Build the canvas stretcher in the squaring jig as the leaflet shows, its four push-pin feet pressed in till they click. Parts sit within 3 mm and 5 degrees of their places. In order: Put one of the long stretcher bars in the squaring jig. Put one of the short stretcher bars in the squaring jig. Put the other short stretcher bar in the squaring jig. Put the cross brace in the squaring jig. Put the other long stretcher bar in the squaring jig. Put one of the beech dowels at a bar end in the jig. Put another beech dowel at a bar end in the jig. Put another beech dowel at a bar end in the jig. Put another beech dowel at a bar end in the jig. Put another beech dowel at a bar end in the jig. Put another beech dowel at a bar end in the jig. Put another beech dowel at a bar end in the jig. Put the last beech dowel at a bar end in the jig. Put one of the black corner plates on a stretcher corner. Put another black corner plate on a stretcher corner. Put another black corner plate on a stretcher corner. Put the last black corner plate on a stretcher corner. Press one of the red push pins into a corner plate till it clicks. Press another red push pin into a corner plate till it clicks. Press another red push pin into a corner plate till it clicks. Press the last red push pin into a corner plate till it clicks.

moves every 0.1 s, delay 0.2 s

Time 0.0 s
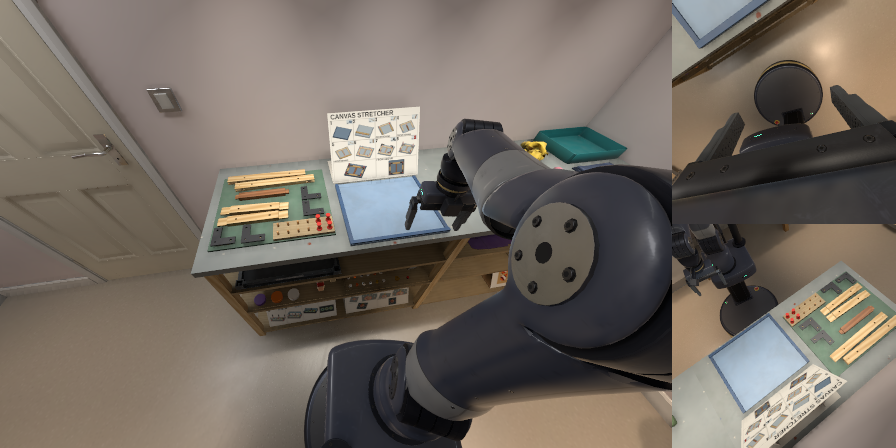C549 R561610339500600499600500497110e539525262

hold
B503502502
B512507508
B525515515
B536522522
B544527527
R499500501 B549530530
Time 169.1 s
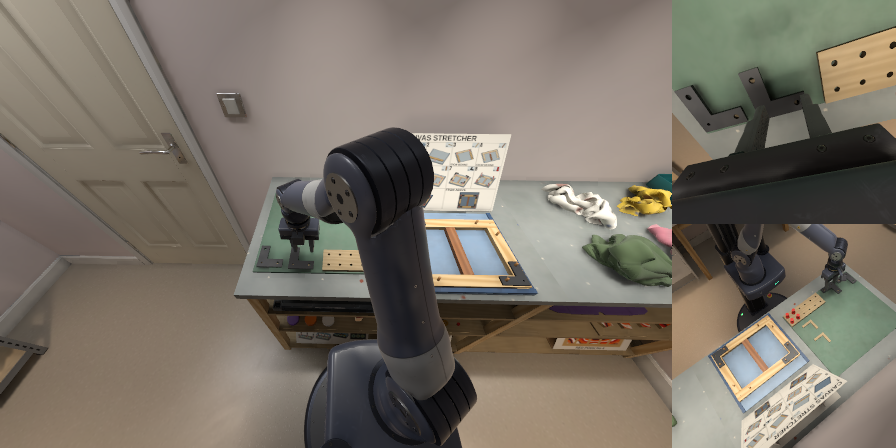C549 R472652352501600500600499497042e509540298

R448505504
R452509504
R465512503
R478513501
R491509500
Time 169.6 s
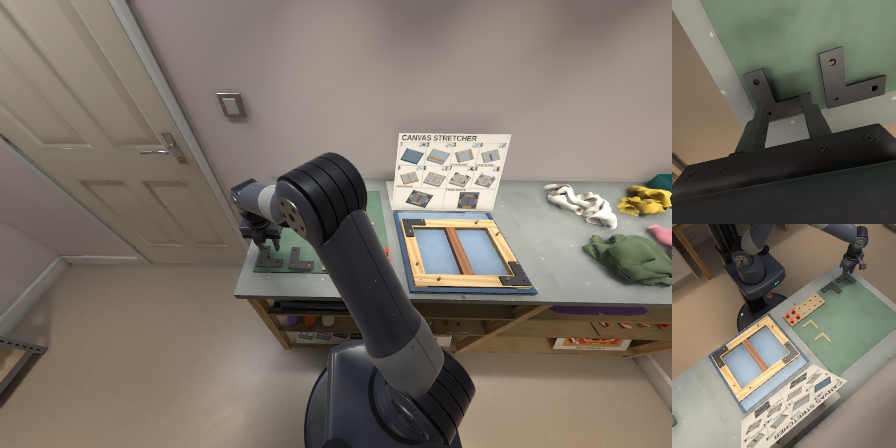C549 R444654355501600500600499497042e494552303

hold
hold
hold
hold
hold
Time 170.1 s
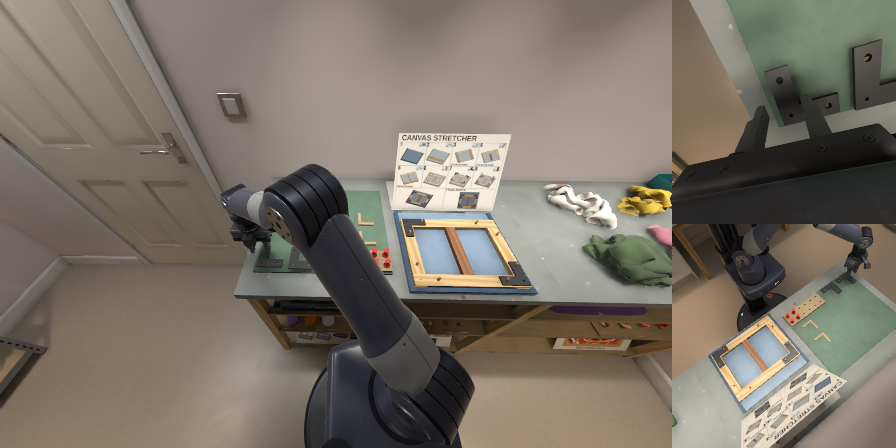C549 R438658355500600500600500497042e489556305

hold
R503499499
hold
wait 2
R501506501
R501513502
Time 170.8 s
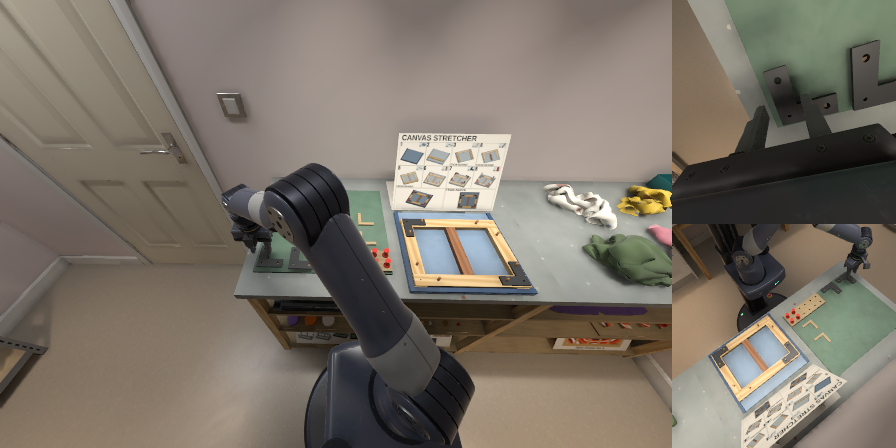C549 R438658355500600500600500497042e490556305

R501516501
R501513500
R501509500
R501504500
hold
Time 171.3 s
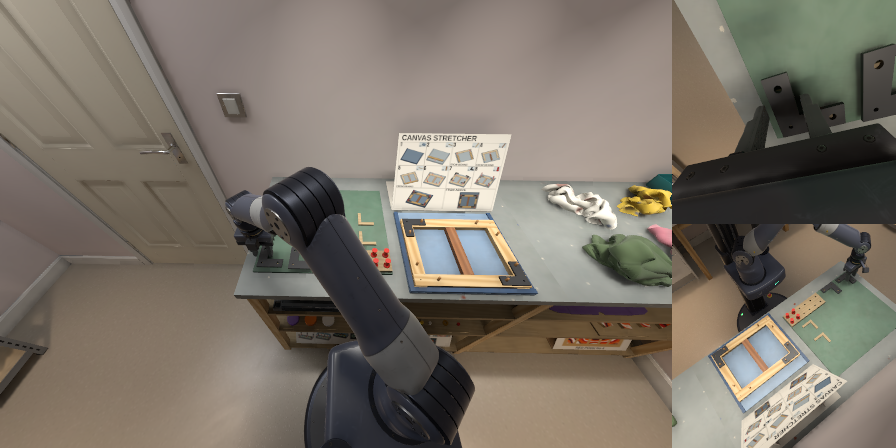C549 R438665356500600500600500497042e488558306

R501499499500499501460
R501499499500499501460
R501499499500500500460
hold
R500498499
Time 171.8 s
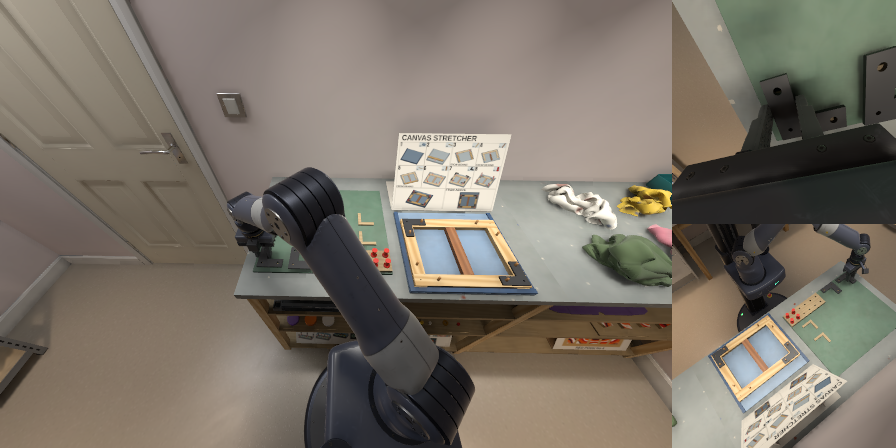C549 R438666356500600500600500498029e488559307

R501491500
R503481499
R515472498
R528468496
R542474494
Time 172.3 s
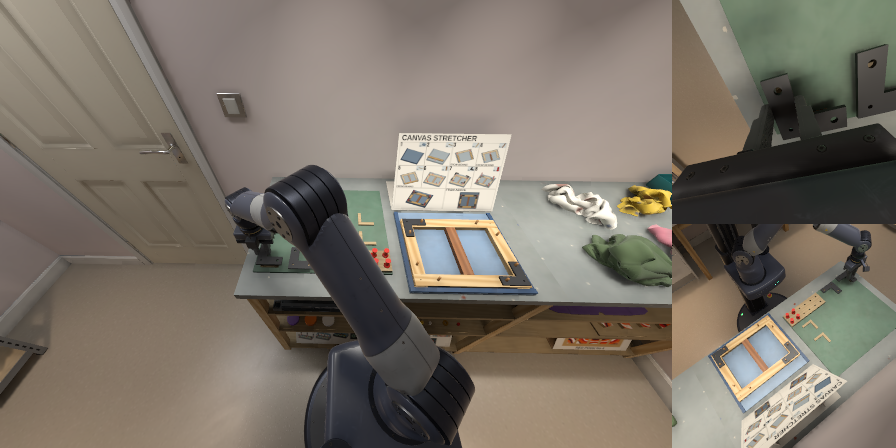C549 R439661356500600500600500498029e489557306

R551483492
R554491492
R555495492
R556498492
R556498492
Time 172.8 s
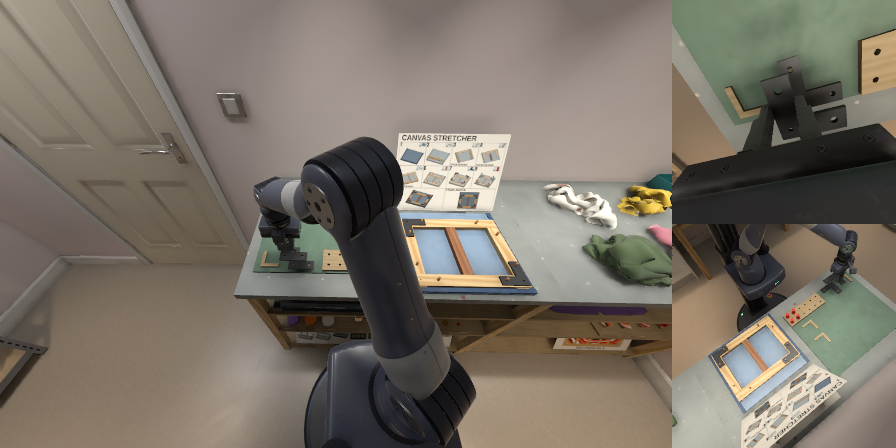C549 R466651352499600500600501498029e507541298

R555498493
R555499493
R556499492
R556499492
R555499493
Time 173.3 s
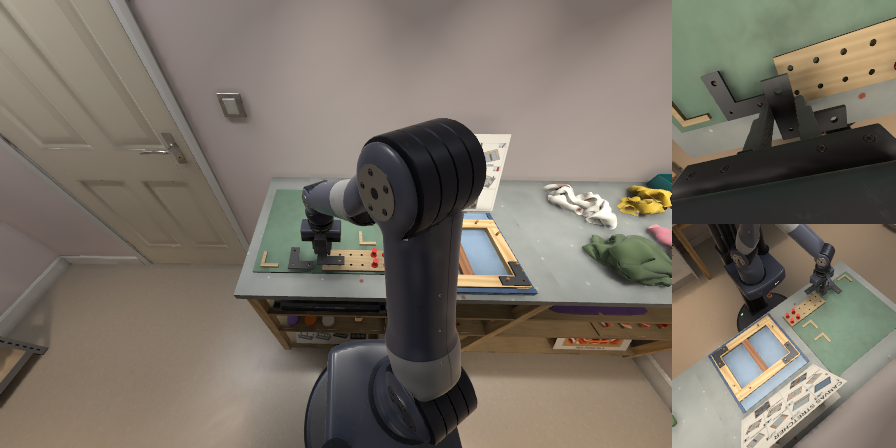C549 R493650348499600500600501498029e519535293

R556499493
R556498492
R556499492
R555499493
R555499493
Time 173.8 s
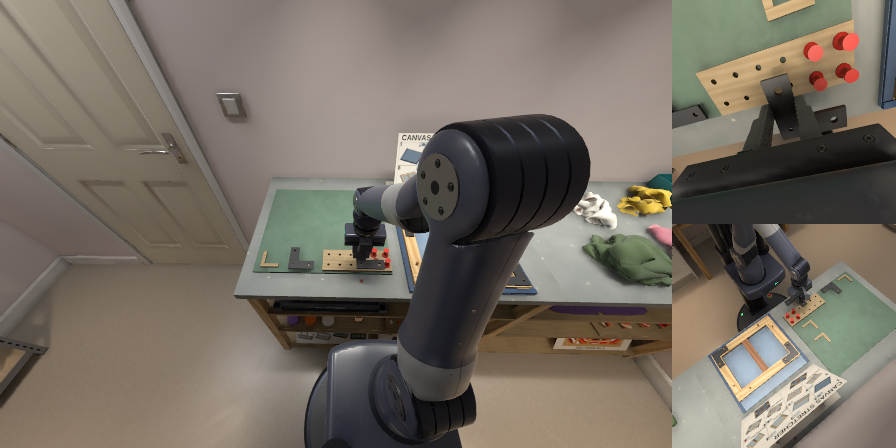C549 R526650343499600500600501498029e534530286

R556500493
R555501493
R555504493
R552508494
R540512496
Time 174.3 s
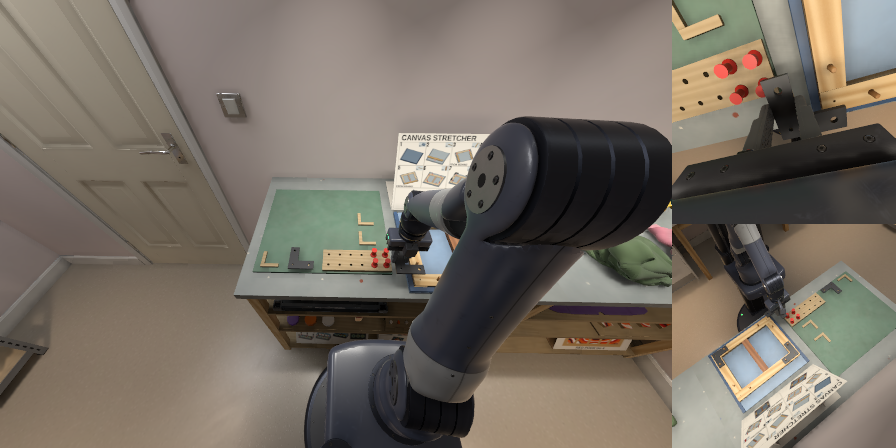C549 R555651339499600500600501498029e544529284

R525514497
R512509499
R504503500501501499500
hold
R500499500500500500500
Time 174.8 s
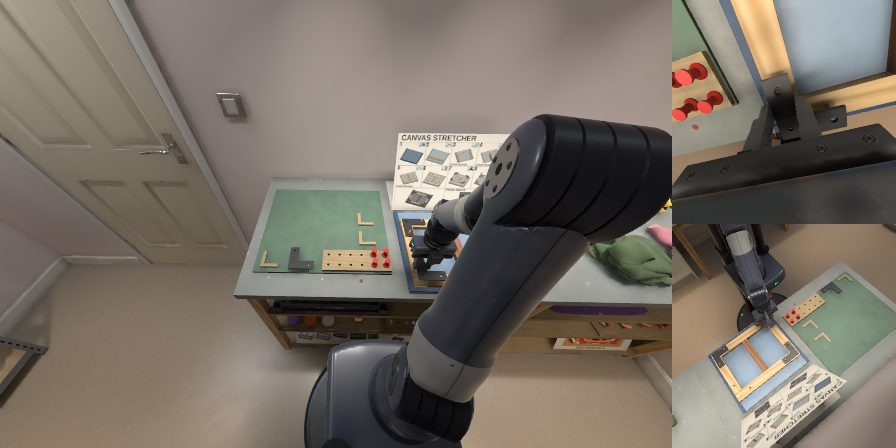C549 R567656337499600500600500498029e549531288

hold
R500500500
hold
hold
R499500500
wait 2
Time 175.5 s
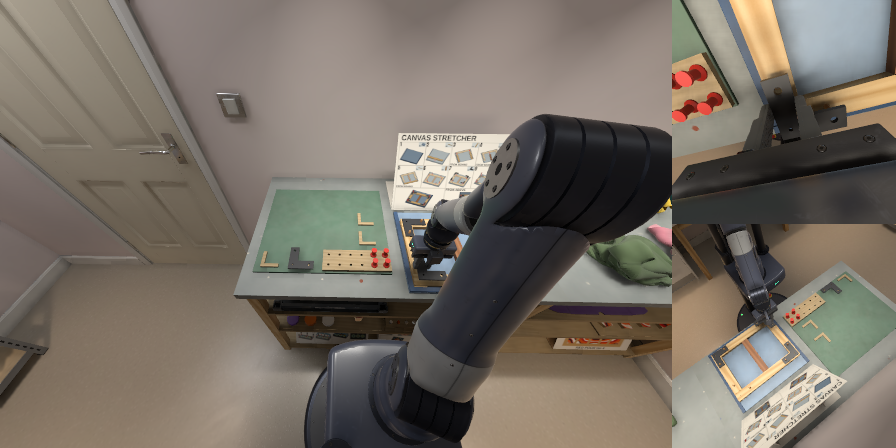C549 R567656338500600500600500497029e549531288

hold
R500501499
R500503500
R500505500500499500500
R500505500
R500505499
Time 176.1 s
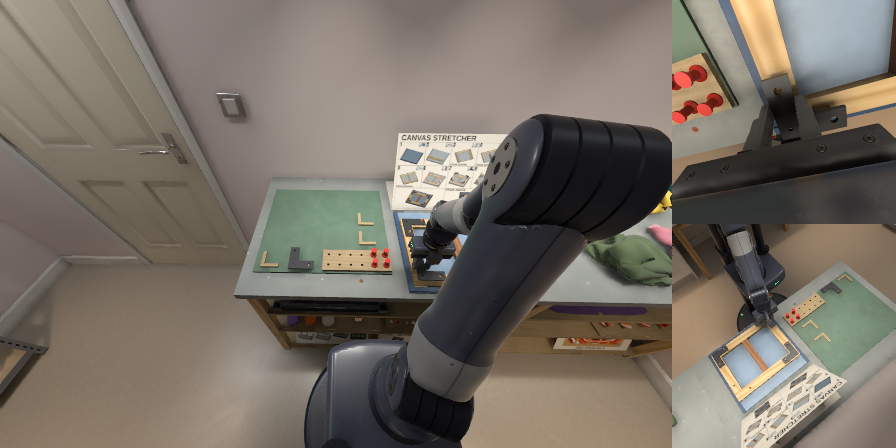C549 R567657338500600500600500498029e549532289

R500505499
R501504499
R501504500
R500505500
R500505500
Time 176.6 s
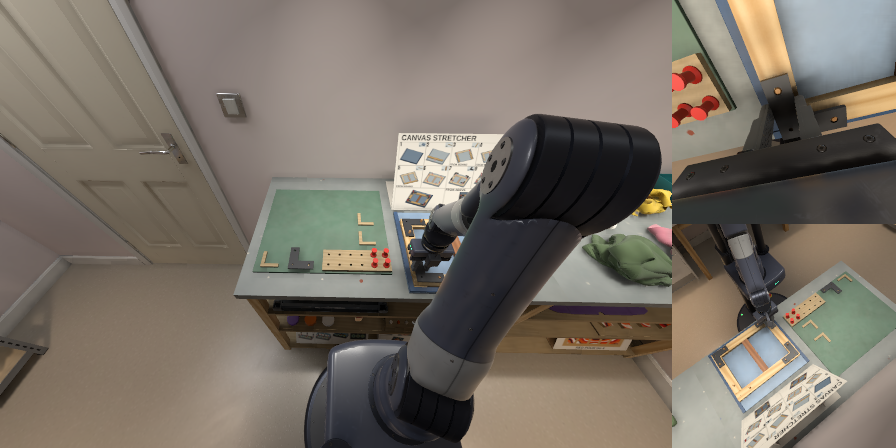C549 R567660338500600500600500498029e550533292

R500505499
R500505499
R500503499
hold
hold
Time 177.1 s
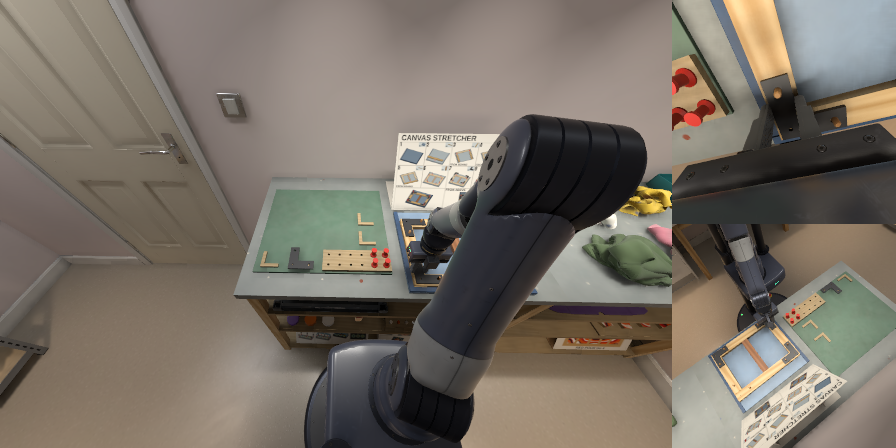C549 R567662338500600500600500498029e551534294

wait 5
R500499500
R500499500500500500510
R500499500500500500509
hold
hold
R500498499
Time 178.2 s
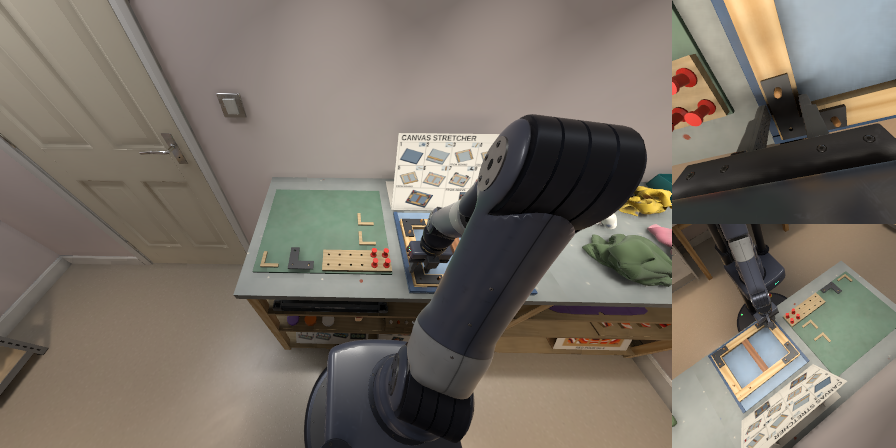C549 R567662338500600500600500498038e551534294

R500490499
R498481500501499500504
R484477501501492500500
R467479502500484500500
R454485503500478500500
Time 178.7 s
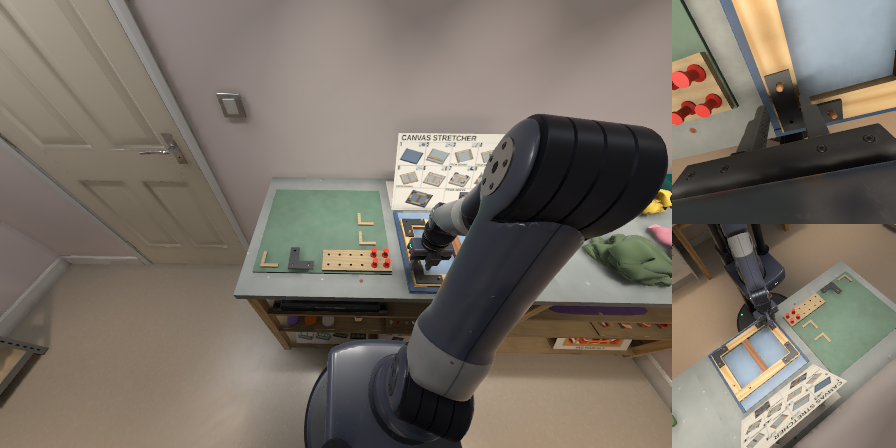C549 R566657338500600501600500500042e549532290

R448492504500476500500
R445497504500474500500
R444499504500473500500
R444500504500473501500
R444501504500474501500
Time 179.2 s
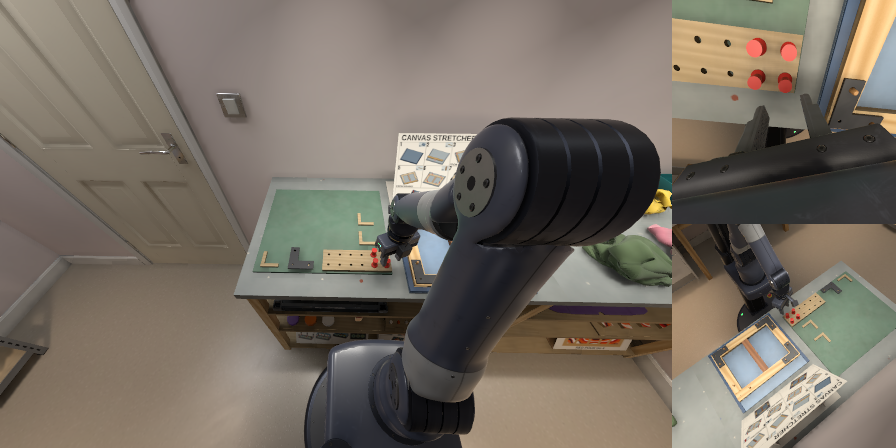C549 R537651341501600500588499547042e537529284

R443501504500474501500
R444501504499474501500
R444501504500473501500
R445502504500473501500
R444502504500473501500
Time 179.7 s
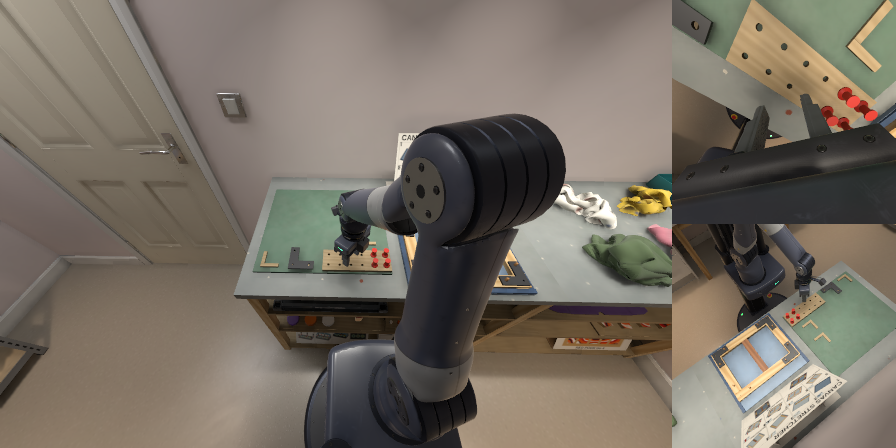C549 R509651343501600500560500580042e529531288

R445503504500474501500
R446507504500475501500
R452510504500477501500
R465513503500483501500
R480514501500490500500
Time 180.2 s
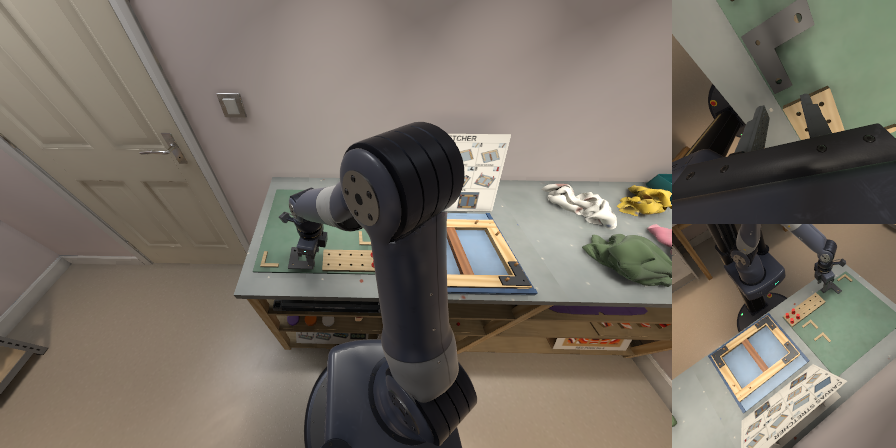C549 R478654346500600500511500599042e512538295

R492509500
R498502500500499501500
R501499500
hold
hold
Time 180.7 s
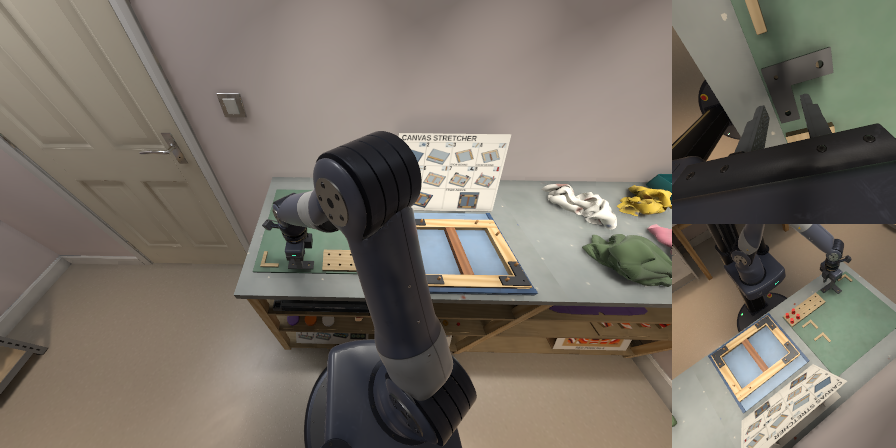C549 R472658346500600500502500600042e508541298

hold
hold
R502499499
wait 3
R501506499
R501514499
R501516499
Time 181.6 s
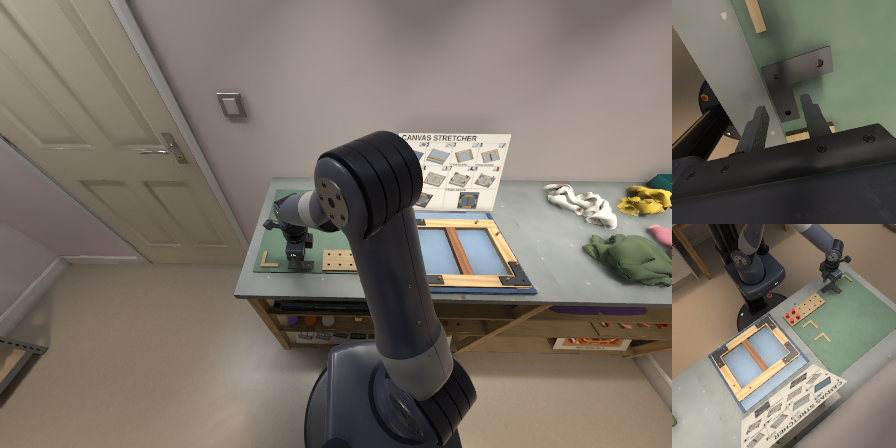C549 R472658346500600500502500600042e508540298

R501514499
R501509499
R501504499501500500460
R501501499501500500460
R501500499500500500460
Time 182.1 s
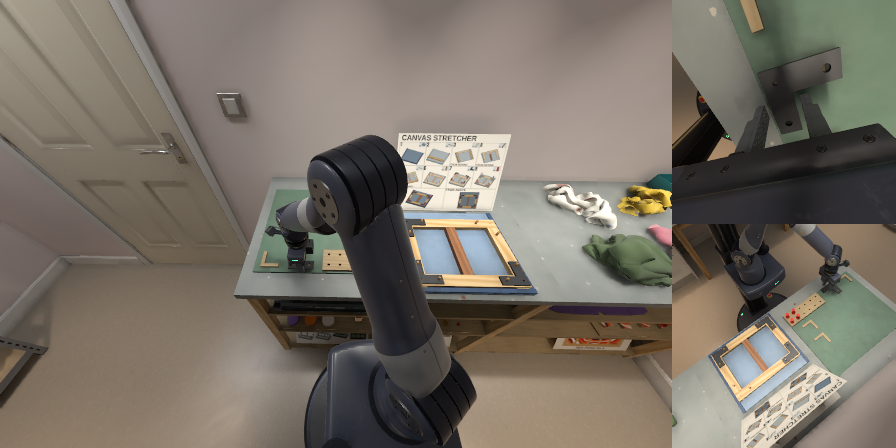C549 R472666346500600500502500600042e506543301

R501499500500500500468
hold
hold
R501498499
R501491499
R503482500500501500500
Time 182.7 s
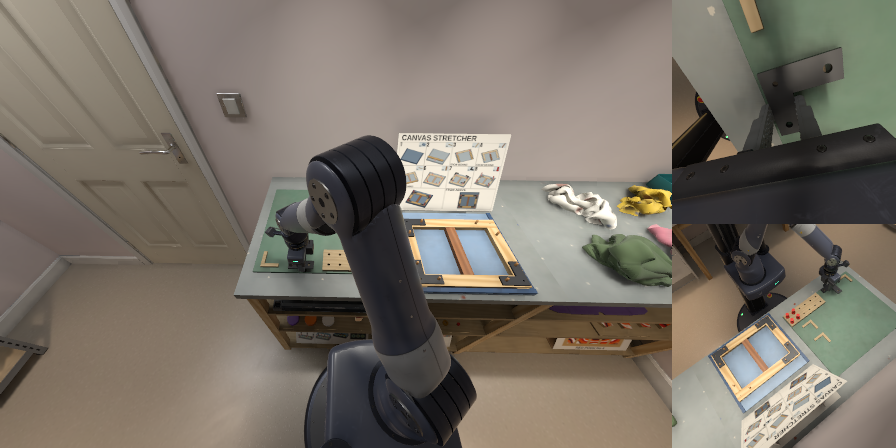C549 R472666346500600500502500600029e505544301

R515472503500507500500
R528467507500515500500
R542474510500522501500
R551484512500527500500
R556492514499529500500
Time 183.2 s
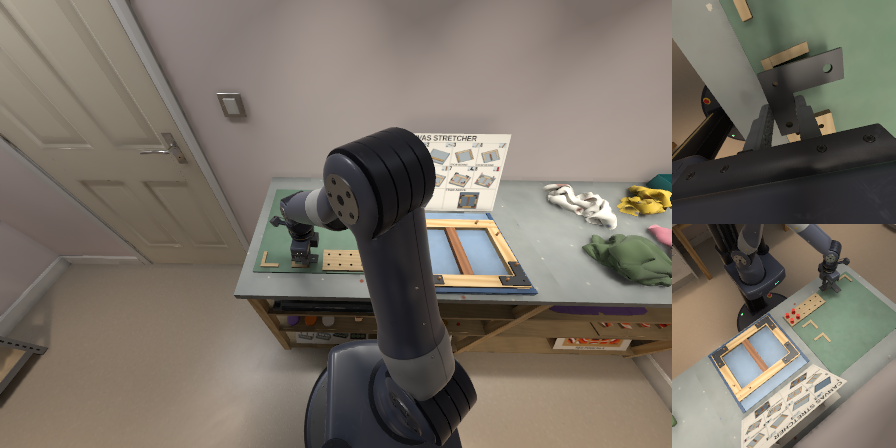C549 R479655347500600501514499599029e512538296

R557496515500530500500
R558498514500531499500
R557498514500530499500
R558499514500530499500
R558500515500530499500
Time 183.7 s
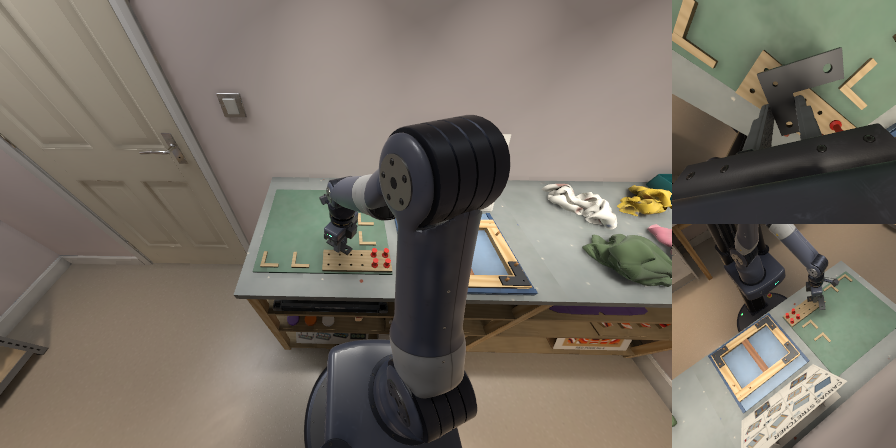C549 R510650355500600500567500574029e529534296

R557499515500530499500
R557499515500530500500
R557499514500530500500
R557500514500530499500
R556499514500529499500
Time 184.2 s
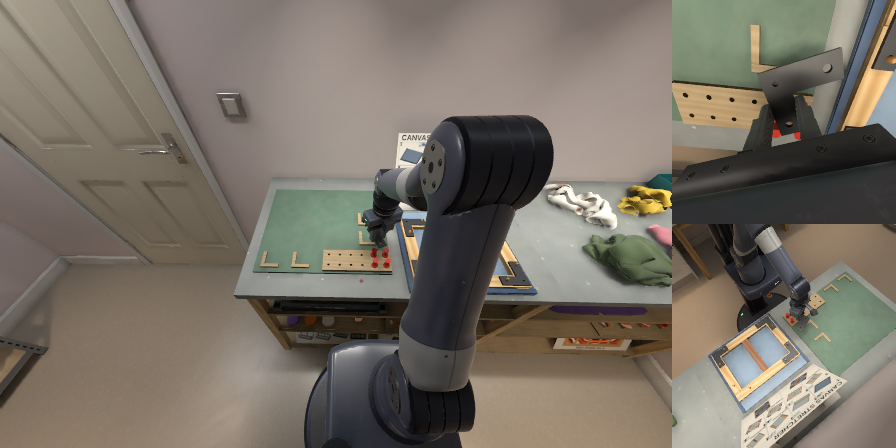C549 R538650362499600500595501531029e538535299

R557499515500530499500
R556499514501530499500
R557500514501530499500
R556499514500530500500
R558499515500530500500
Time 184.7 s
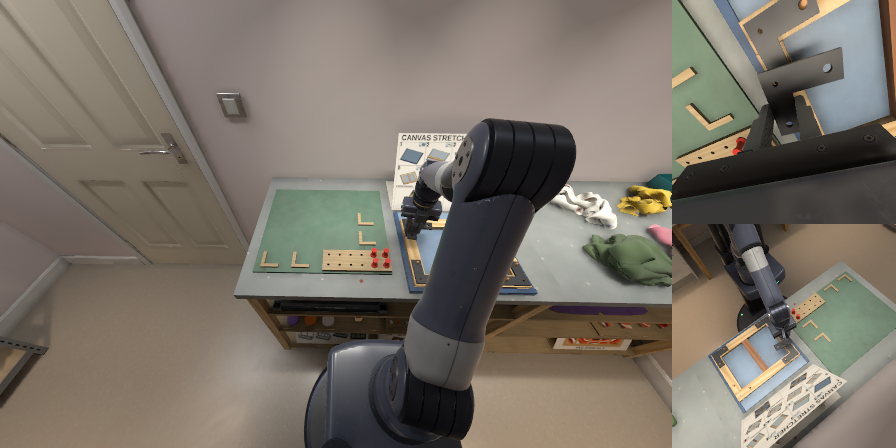C549 R569650370500600500597500475029e551540305

R557499515500530500500
R557499514500530499500
R556499514500530499500
R556500514501530499500
R557500514501530500500
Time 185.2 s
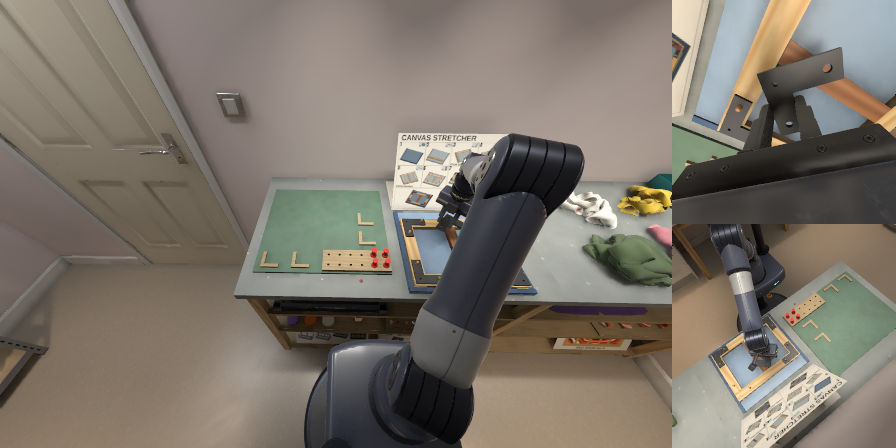C549 R599650377500600500568500427029e566549313

R555501513500529500500
R554505513500529500500
R550509513500527499500
R537512509501520499500
R522513505501512499500
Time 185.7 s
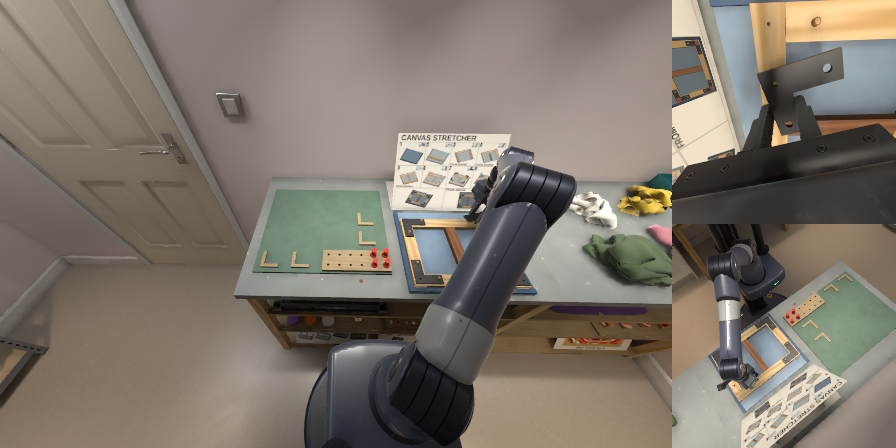C549 R630651385499600500519500402029e582567320

R509507502
R502502500500501500500
hold
hold
hold
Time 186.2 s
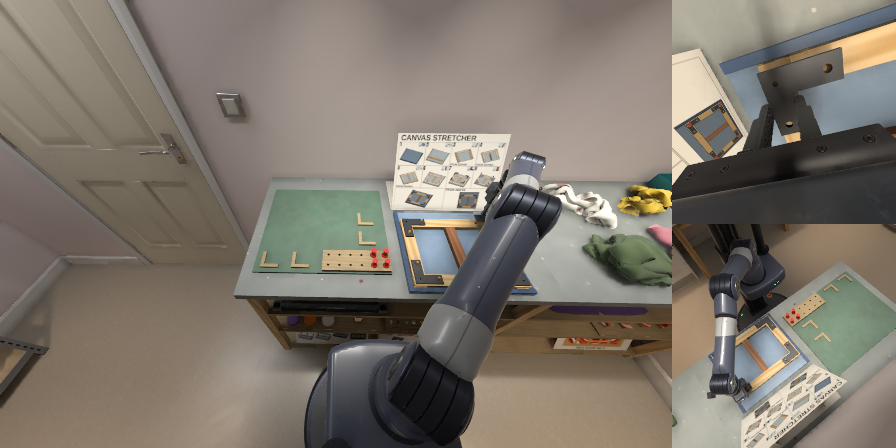C549 R641656388500600500498500400029e589579323

hold
R498498499
hold
R498498500
hold
R499499499
hold
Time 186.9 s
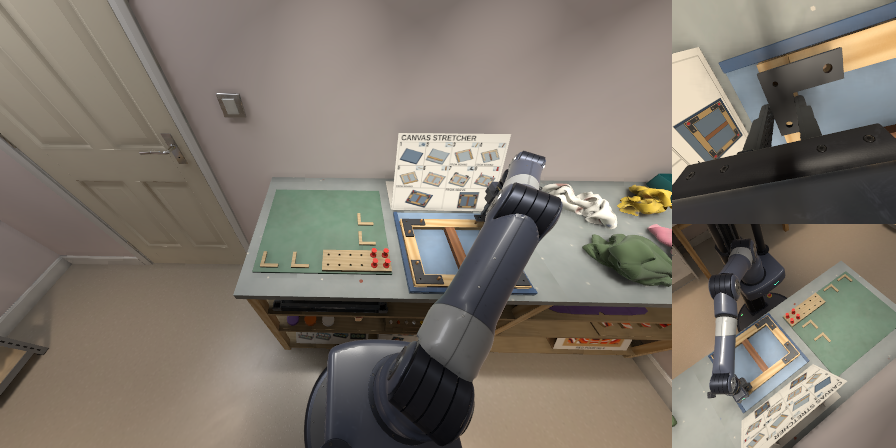C549 R640655388500600500498500400029e589579323

R500500499
R500502499
R500504498500501499500
R500504498
R499504499
R499505499
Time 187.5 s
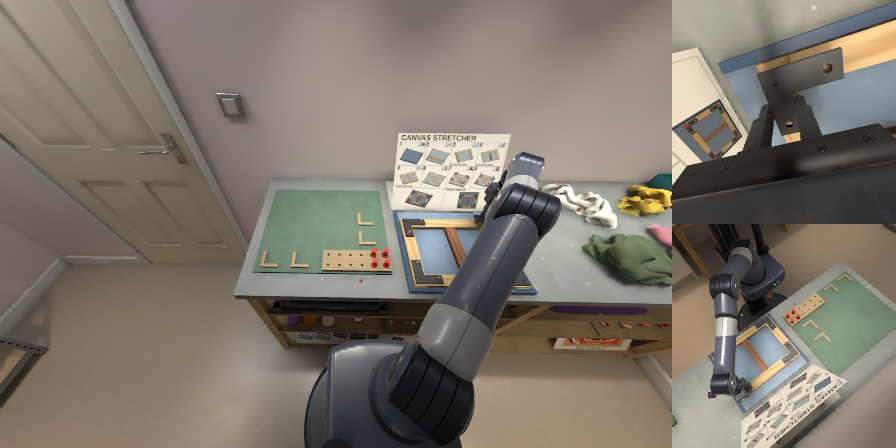C549 R641657388500600500497500400029e589579323

R499505499
R500504499
R500504499
R499504499
R499505499
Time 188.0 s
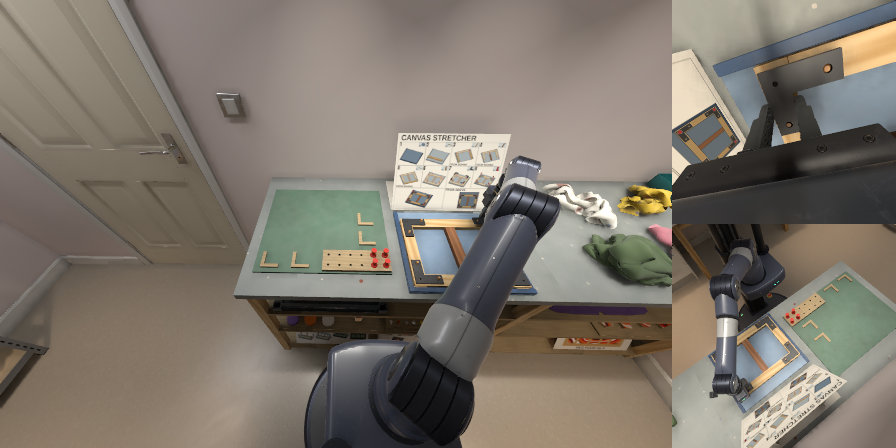C549 R641660388500600500497500400029e589580324

R499505499
R500503499
hold
hold
R499500499
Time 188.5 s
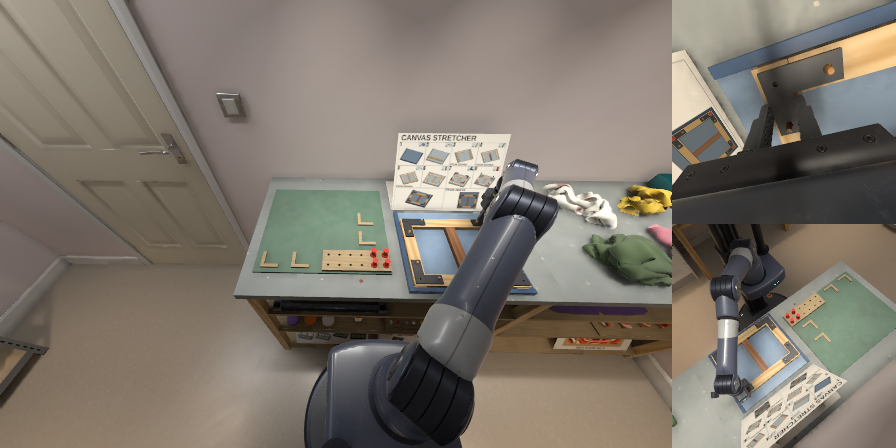C549 R641662388501600500497500400029e589581324

hold
hold
hold
R500499499501500501510
R500499500501500501509
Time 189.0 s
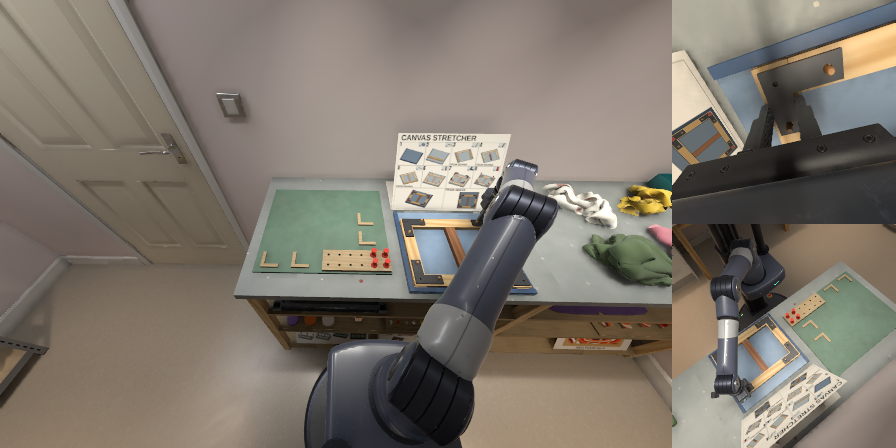C549 R640662388501600499497499400029e589581324

hold
hold
R499493499
R499484499
R491476495500496499500
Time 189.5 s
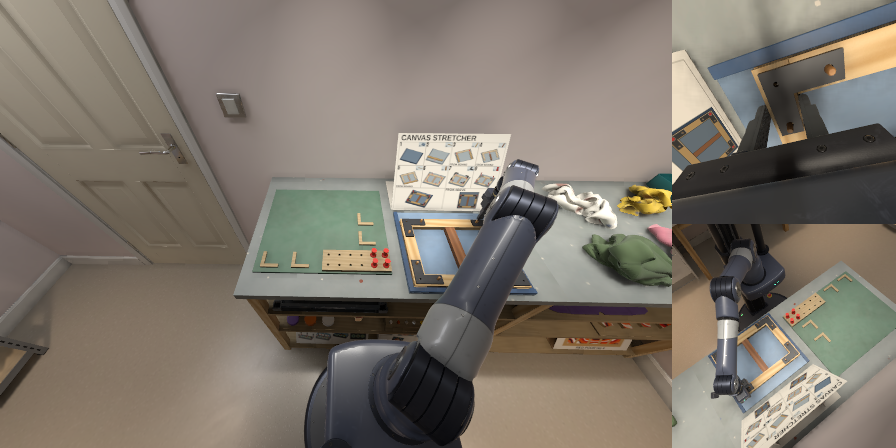C549 R641662388500600500497500400038e590581324

R475472488500489500500
R459475481500482500500
R449483476500477500500
R445490474500474500500
R444494473500474500500
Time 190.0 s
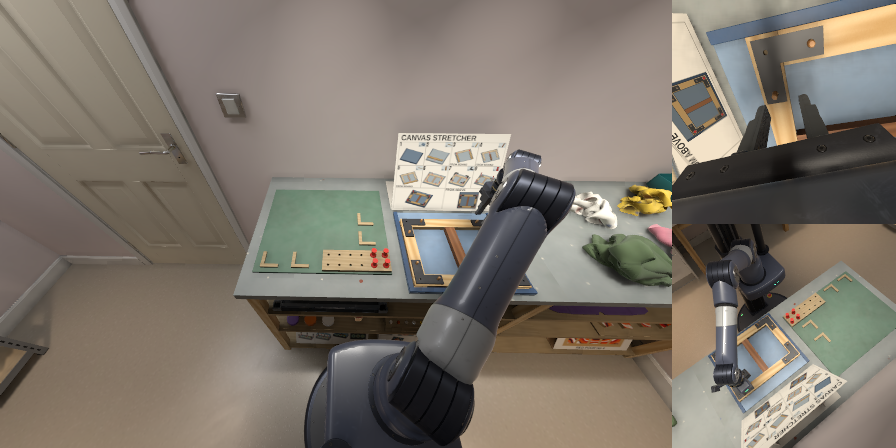C549 R628651382500600500517500401038e579560317

R442497473499473500496
R442497474499473500500
R443497474500474500493
R443497473500474501500
R443498473499474501500
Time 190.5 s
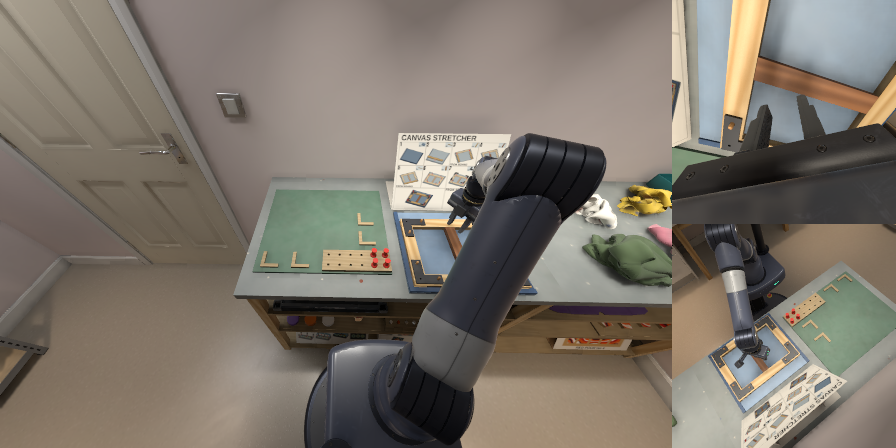C549 R600648370501600500559500419034e565545307

R444498474499474500500
R444498475500474500500
R444499474500474501500
R444502474499474501500
R446506475499475501500
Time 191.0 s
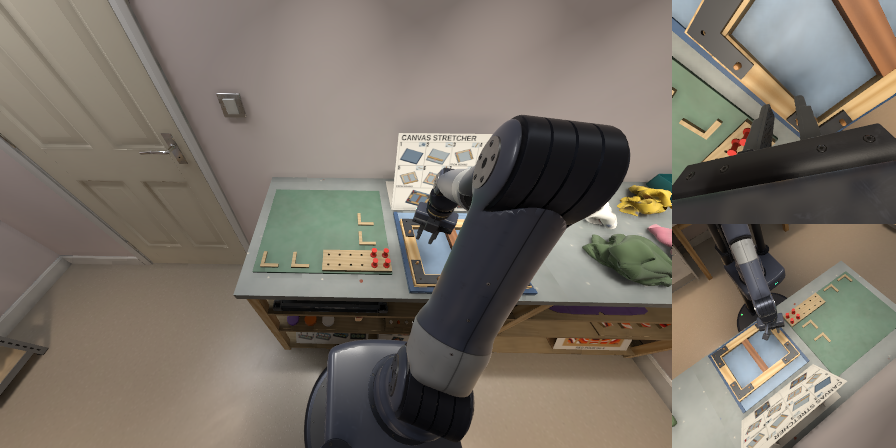C549 R569647356501600501590499457028e550534295

R455511479500479501500
R470515487500486501500
R485514494500493500500
R495507498
R499502499500500501500
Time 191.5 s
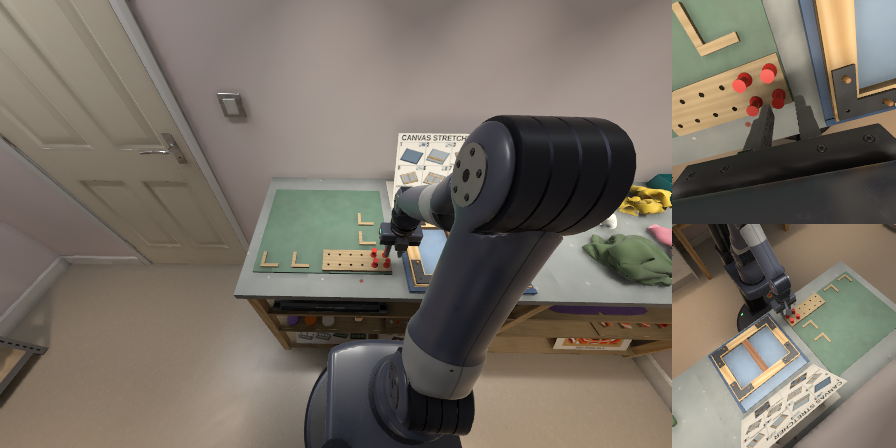C549 R544653345500600500600500497028e540531289

hold
hold
R500509499
R500518499
R500521499
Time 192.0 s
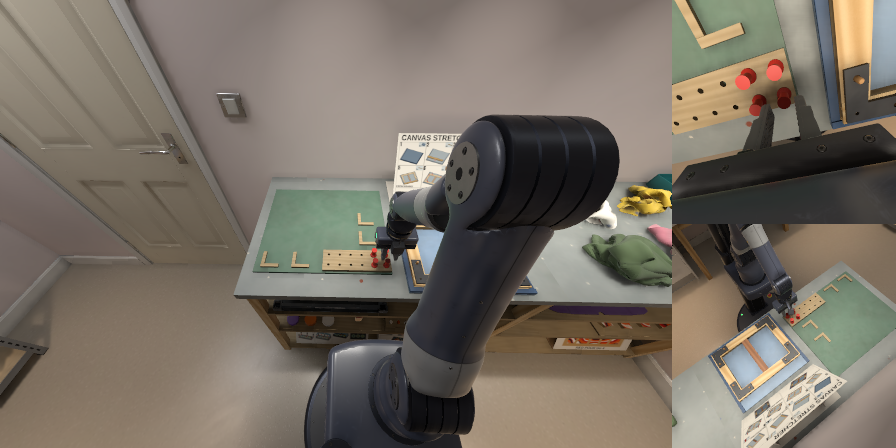C549 R543654345500600501600500498028e540532291

R500518499
R500513499
R500506499
hold
R501500500
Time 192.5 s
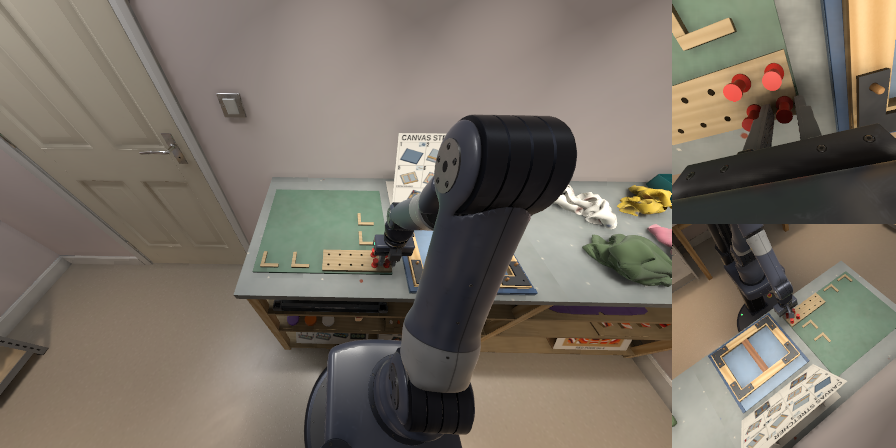C549 R543664344500600500600500498028e540535298

R501500500500500500471
hold
hold
hold
R500497499
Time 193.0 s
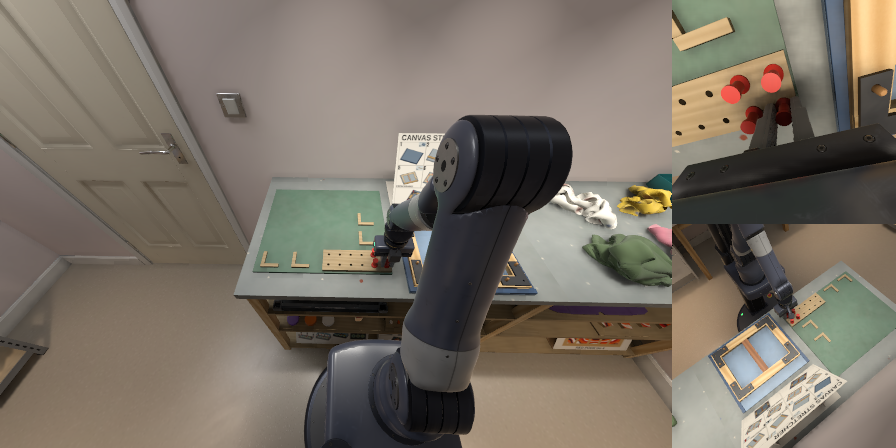C549 R543664344500600500600500498017e540535298

R500489499
R501478501
R506468509
R511464519
R517471532
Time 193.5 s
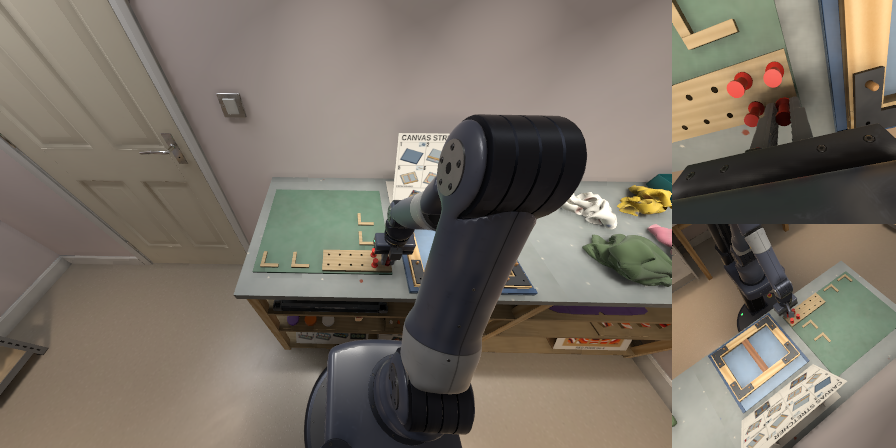C549 R543659345500600500600500498017e540533294

R522481541
R526491546
R527496547
R526500547
R526502546
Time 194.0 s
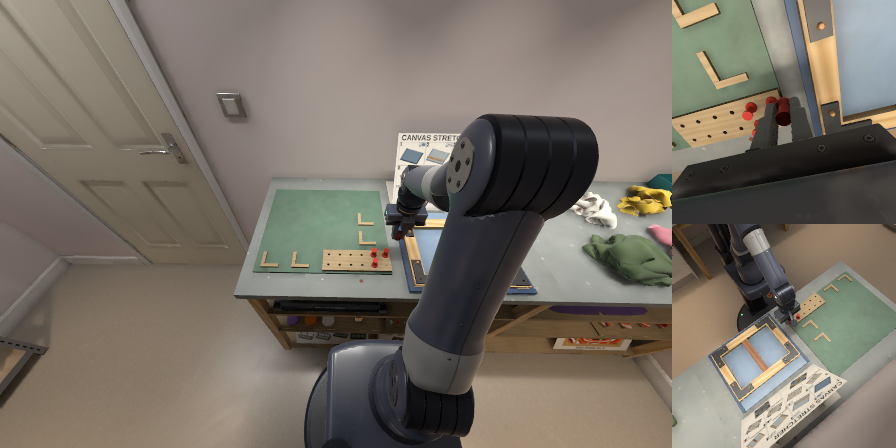C549 R554646365500600500600500498017e545537301

R525507544
R523512542
R516517530
R509519515
R504511505
